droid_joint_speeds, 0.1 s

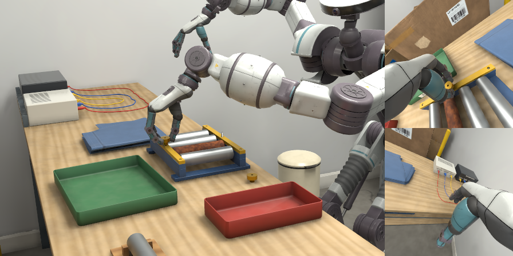R joints 98 135 -47 129 91 -69 51, 361 -651 236, 0 0 -100, 71 -70 0, 119, tips 21 -14 152, 30 130 154, 6 130 155. L joints 119 12 -70 79 53 -81 44, 892 -142 92, 1 1 -100, -95 31 0, 19, tips 22 -39 153, 34 -78 154, 9 -80 154. Torso joints 291. Base. Camera 1785 1114 575, -60 -75 -29, -77 63 -4

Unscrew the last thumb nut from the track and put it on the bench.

[0.00, 0.00, 0.00, 0.00, 0.00, 0.00, 0.00, 0.00, 0.000, 0.000, 0.000, 0.000, 0.000, 0.000, 0.000, 0.000, 0.000, 0.03, -0.01, 0.02, -0.03, 0.02, -0.02, -0.03, 0.97, 0.000, 0.000, 0.000, -0.009, 0.015, -0.008, 0.000, 0.000, 0.000, 0.000, 0.000, 0.000, 0.00]
